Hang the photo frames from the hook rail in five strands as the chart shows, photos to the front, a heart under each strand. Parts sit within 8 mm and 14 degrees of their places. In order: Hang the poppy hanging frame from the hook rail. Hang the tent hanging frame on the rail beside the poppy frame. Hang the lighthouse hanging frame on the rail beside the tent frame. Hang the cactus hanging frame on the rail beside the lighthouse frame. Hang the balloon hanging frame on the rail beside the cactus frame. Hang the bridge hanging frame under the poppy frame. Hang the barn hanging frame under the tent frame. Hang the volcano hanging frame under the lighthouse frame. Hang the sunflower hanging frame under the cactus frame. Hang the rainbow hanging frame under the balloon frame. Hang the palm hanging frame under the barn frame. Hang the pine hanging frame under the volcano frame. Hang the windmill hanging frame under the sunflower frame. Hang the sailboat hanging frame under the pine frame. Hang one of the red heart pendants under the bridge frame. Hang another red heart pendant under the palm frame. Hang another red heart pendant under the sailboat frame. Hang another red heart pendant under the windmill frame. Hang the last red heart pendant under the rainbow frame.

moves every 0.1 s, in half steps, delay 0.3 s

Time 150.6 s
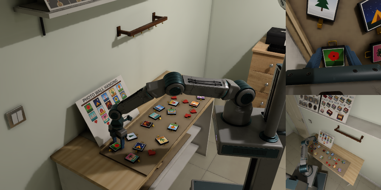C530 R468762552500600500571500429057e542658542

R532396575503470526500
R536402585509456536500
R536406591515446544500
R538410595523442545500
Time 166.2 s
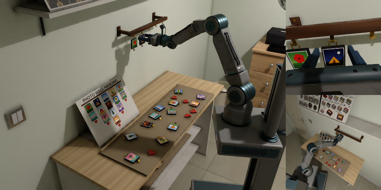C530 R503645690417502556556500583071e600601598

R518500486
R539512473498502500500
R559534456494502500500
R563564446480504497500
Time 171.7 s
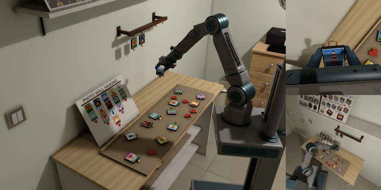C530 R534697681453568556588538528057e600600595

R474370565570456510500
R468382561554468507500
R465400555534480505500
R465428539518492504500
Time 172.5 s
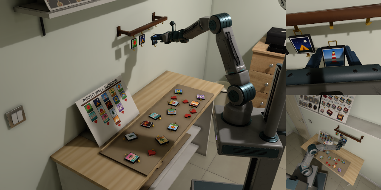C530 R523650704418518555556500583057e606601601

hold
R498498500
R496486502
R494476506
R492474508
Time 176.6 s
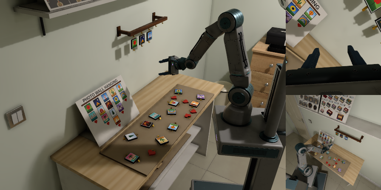C530 R531685642425543550498423563071e610590574

R505586386520452432500
R505586386514446432500
R505586386510442432500
R505586386504438436500
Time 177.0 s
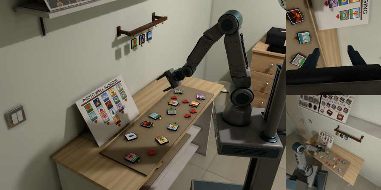C530 R532704617439568541444427539071e607590566

R503588386498436438500
R505588390490436442500
R505588392485438448500
R505588396483446458500
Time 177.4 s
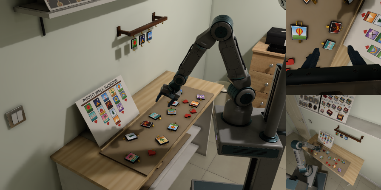C530 R533722593464590524407462501071e596594556

R503592400483458468500e414562512
R500592416487472480500
R498588434492484488500
R499570462496494496500
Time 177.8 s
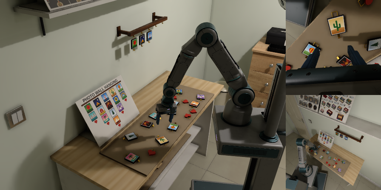C530 R534741570492600506407495463071e579603559

R500546484
R500522498
hold
hold
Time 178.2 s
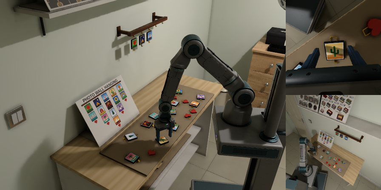C530 R534758558500600501411500454071e564616557

hold
hold
hold
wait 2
R498508500
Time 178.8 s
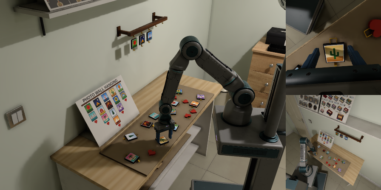C530 R534760558500600500411500454071e562618558

R496518500
R498524498
R500522498
R500512500
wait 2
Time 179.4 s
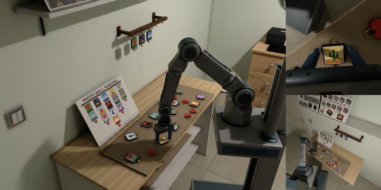C530 R533763558500600500411500454071e560620558

R500500500500500500478
hold
hold
hold
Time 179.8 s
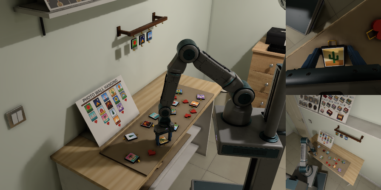C530 R533764558500600500411500454071e559622558

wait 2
R502484502
R502464506
R503434526502502500500
R507414550504508502500
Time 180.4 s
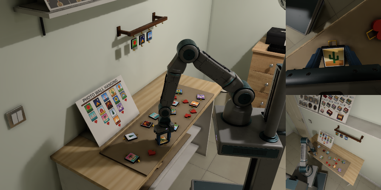C530 R533765558500600500411500454057e559622558

R508406578510518504500
R511410596516528508500
R509416608522542515500
R511422614525554521500e557460459
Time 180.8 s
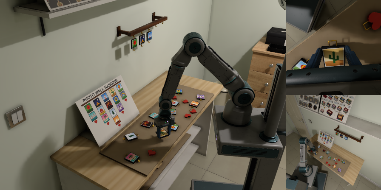C530 R534752564499600502410500456057e568612560

R509426618527560527500e545472449
R509428620527564533500e535480449
R509428622523566539500e527488457
R507428624521566545500
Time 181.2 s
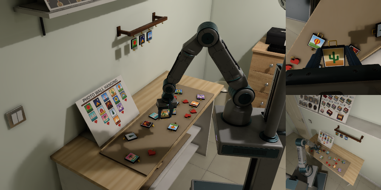C530 R536734586491598517402494483057e582601557

R507428626517566548500
R507428626513562554500
R505430624506558558500
R505432620502554560500
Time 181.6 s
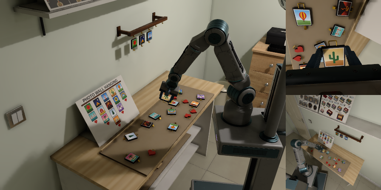C530 R538719612479590539409467527057e589597550

R505438610498546558500
R505446600497538554500
R504450588495530550500
R502454578493524546500
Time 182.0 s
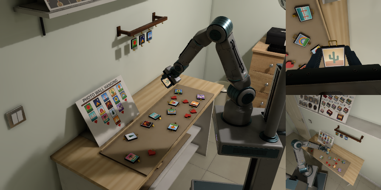C530 R539704637465576555449436557057e594595556

R502456574489522546500
R502454576487520548500
R502454580485518550500
R502452584483516552500
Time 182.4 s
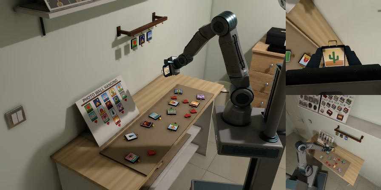C530 R540693657453563562490427567057e603592571

R502448592478516557500
R503440602474514563500e522518569
R501434610472510567500
R499430614470504567500
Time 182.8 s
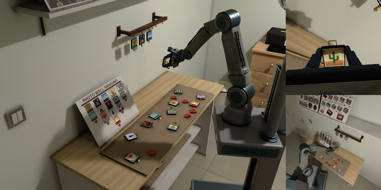C530 R540683674441551563524437574057e610593583

R497428618470502559500
R495428618475498547500
R487428608483498534500
R479430595489500522500
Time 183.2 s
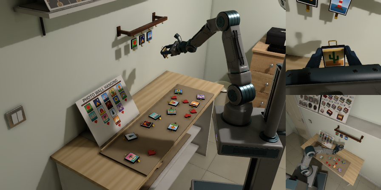C530 R540669696426531559552472581057e615597599

R476442569
R477460539498500504500
R484478516
R492490504
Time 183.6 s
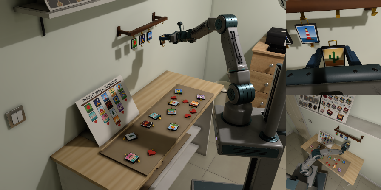C530 R538654719418519554555498584057e617606614

hold
hold
hold
hold
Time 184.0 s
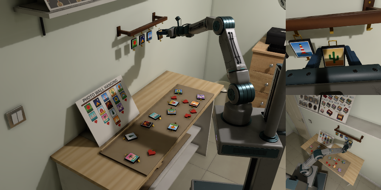C530 R535648725418518554555499584057e616609617

hold
R500502498
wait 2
R496484502
R492470506
R490470508
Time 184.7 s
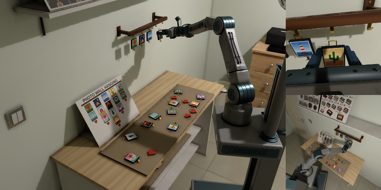C530 R535649724418518554555499584057e616608617

R488478508
R486488508
R486494510
R488502508502500502500
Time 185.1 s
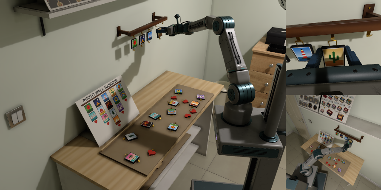C530 R533644725418518554555499583057e615608616

R490508508504500504500
R492510506506500510500
R494508504510500514500
R494508504510500514500
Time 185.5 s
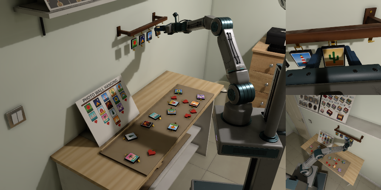C530 R530642727418517554555499584057e614610618

R496506504510500512500
R496504502506500508500
R498502500
hold
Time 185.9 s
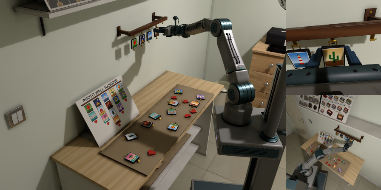C530 R529644728417507555555499584057e614613621

hold
R500500500500500500514
hold
hold
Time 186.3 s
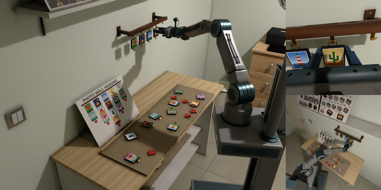C530 R528645728417503555555499583057e613613622

hold
R506500494
R520500485
R537508463
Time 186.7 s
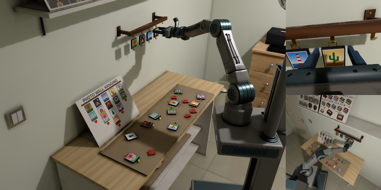C530 R528645728417503555555499583071e613614622

R548524433502500498500
R546542407504500492500
R539558391510500482500
R529570385517500472500
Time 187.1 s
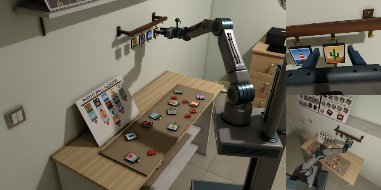C530 R532646725417503555555499583071e616610619

R519578384521498463500
R513582384521496453500
R511584384523494447500
R511586384524490443500
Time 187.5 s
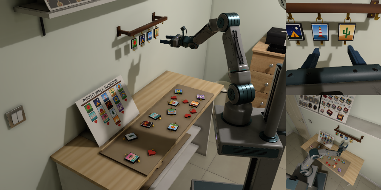C530 R541657703418508556555487583071e619600606

R509590384520486440500
R507592386518484438500
R507592386516482436500
R505592386512476434500
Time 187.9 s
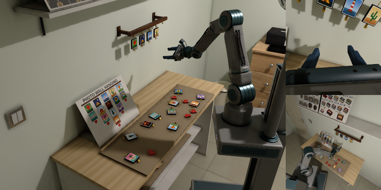C530 R544675679422528556541455579071e617594593

R507592388508472434500
R507594388504468436500
R507594388500464436500
R507596386494458436500
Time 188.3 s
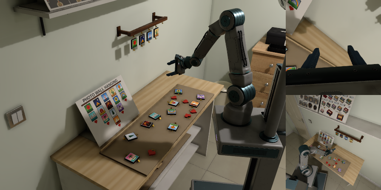C530 R545694655434556551504435576071e614591583

R507596386490454436500
R507596388484454440500
R507594390478452441500
R507596394473456449500e431544548
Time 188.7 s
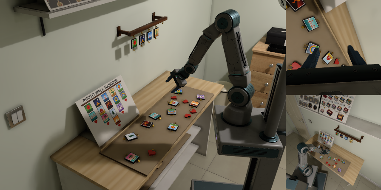C530 R547715631455582536455444570071e606592577

R505598396473462459500e419556544
R501600404479472471500
R500598424486484484500
R501584450492492492500
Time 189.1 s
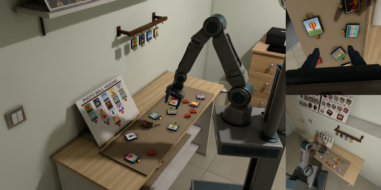C530 R548735608486598513417481553071e592599582

R501560474
R500534492
R500514498
hold
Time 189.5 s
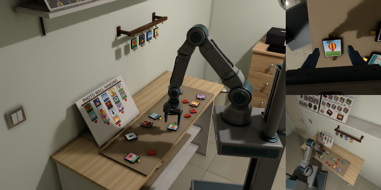C530 R548756591500600501409500541071e573613585

hold
hold
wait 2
R500498502
hold
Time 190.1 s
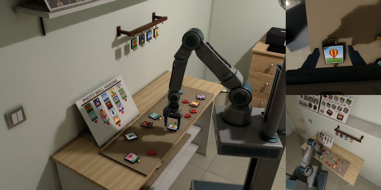C530 R548760590500600500409500541071e569616585

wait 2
R500510502
R502520502
R502524502
R502522500
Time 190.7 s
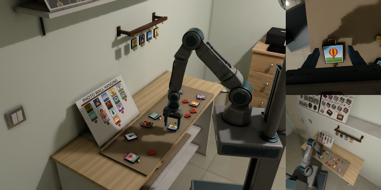C530 R548760590500600500409500541071e570616585

R500512500
R500504500
hold
R500500500500500500478
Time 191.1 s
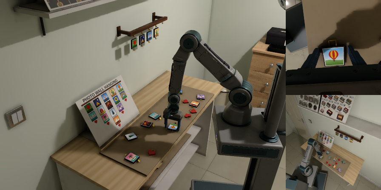C530 R549764591500600500409500541071e566620586

R500500500
hold
hold
hold
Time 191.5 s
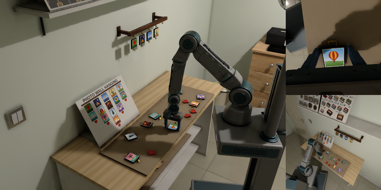C530 R549765591500600500409500541062e566620586

hold
R500484500500500500490
R500462506
R503434524502502502500
R507412548506506504500
R508404576514512508500
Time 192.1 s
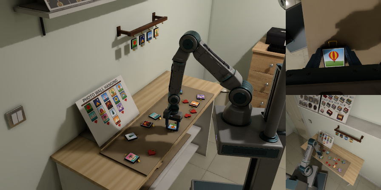C530 R549764591500600500409500541057e567619586

R507406596522520515500
R505416604527530523500
R505422606531538529500
R503424608531542537500
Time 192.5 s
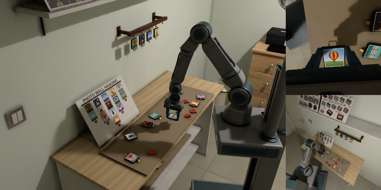C530 R550747600496600506411494545057e582606586

R503422614529544543500
R503422620525546549500
R503422622519544553500
R503422624513540556500
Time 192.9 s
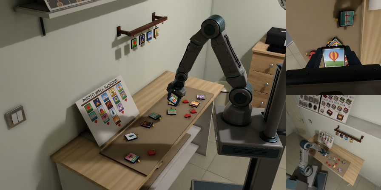C530 R551730623481594529429466562057e592597576

R505422624506538558500
R505422622500532560500
R503422620496528560500
R503424620492522560500
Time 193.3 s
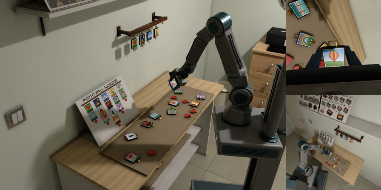C530 R552713648461577550470438572057e599594576

R501424620488518560500
R503426618484516558500
R503426618482512558500e520524563
R501426618481510556500
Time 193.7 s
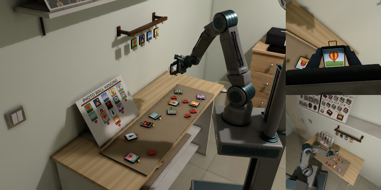C530 R553696674443557558514436576057e609595589

R501426618477508553500
R499424618477506549500
R499424616477504545500
R495424616479502537500
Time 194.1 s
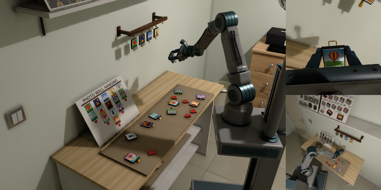C530 R553680699428538558543459580057e614599602

R489424614483500530500
R481426604487500520500
R474430587494502512500
R472446559498502506500
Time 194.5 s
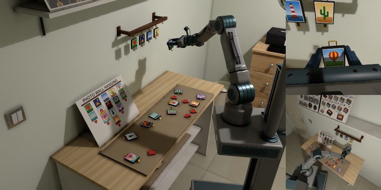C530 R553664724420523555554489583057e617608617

R475464531
R484482512
hold
R498498500
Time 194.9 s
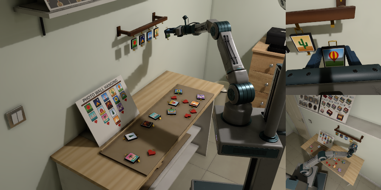C530 R549650742418518554554499584057e615619627

hold
R498498500
R498488500
R496476502
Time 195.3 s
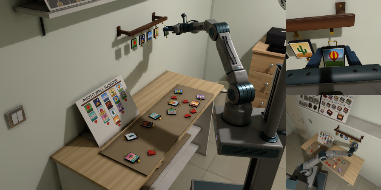C530 R547648744418518554555499584057e614620628

R494474504
R490480506
R486490508
R484494510
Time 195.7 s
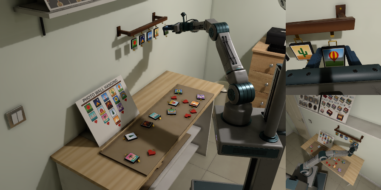C530 R546645744418518554555499584057e614620628

R486500508502500502500
R490506508502500504500
R494508506506500510500
R494508504510500514500
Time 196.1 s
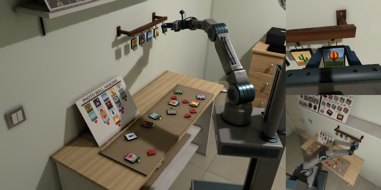C530 R544642746418518554555499584057e612622629

R494508504510500514500
R494508502508500512500
R498504502506500508500
hold
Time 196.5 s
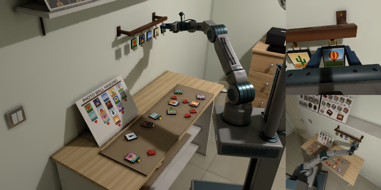C530 R542644747417510554555499584057e613624631

hold
hold
hold
hold
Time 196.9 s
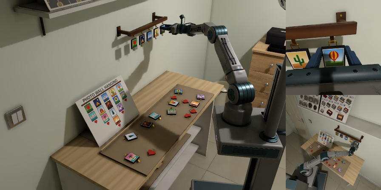C530 R541645748416503555555499584057e613626633

R500500498
hold
hold
hold
R500500500500500500514
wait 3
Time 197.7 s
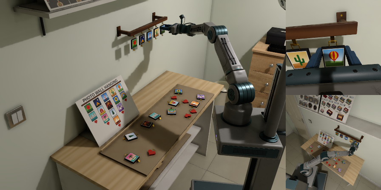C530 R541645747416503555555499584057e613626632

R506500492
R518500482
R531510459
R536530429
